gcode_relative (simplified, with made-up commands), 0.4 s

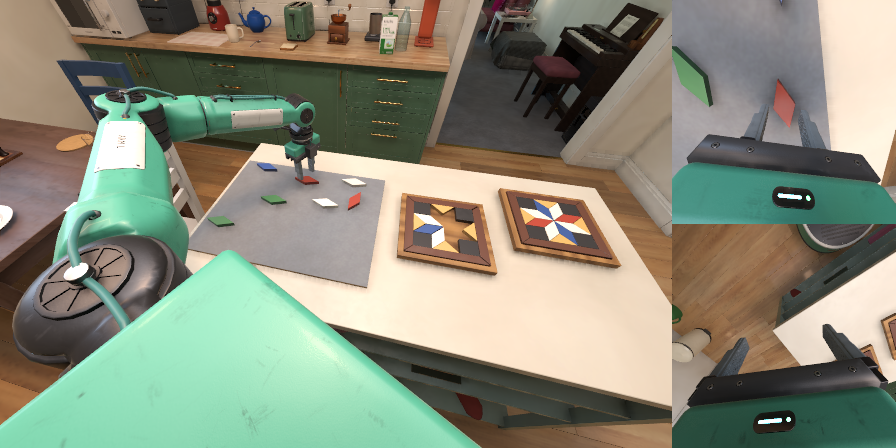R 458 -459 309, 0 0 -100, 0 100 0, 110. L 595 545 52, 0 0 -100, 100 -2 0, 44. Base. Head 38 49. Camera 116 48 578, 51 40 -76, 61 -79 0

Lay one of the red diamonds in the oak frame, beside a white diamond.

T2 G91 G1 X-0.3 Y-0.2 Z-18.8 A0.0 B0.1 C0.5 S44.3
